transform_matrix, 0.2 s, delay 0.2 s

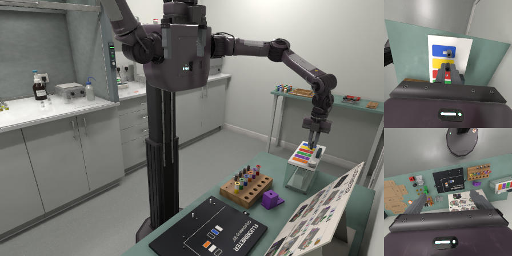R 394 -266 586, 0 0 -100, 0 100 0, 110. L 572 368 168, 0 0 -100, 98 18 0, 12. Base. Camera 904 -712 639, -68 63 -38, 68 74 2
right matrix: -1.000 0.000 -0.003 0.394 0.000 1.000 0.001 -0.266 0.003 0.001 -1.000 0.586; gripper: 0.110
left matrix: -0.176 0.984 -0.004 0.572 0.984 0.176 0.000 0.368 0.001 -0.004 -1.000 0.168; gripper: 0.012
base: 0.000 0.000 0.000

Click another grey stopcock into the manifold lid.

right matrix: -1.000 0.000 0.000 0.392 0.000 1.000 0.002 -0.266 0.000 0.002 -1.000 0.587
left matrix: -0.175 0.985 -0.005 0.571 0.985 0.175 0.002 0.368 0.002 -0.004 -1.000 0.165; gripper: 0.022
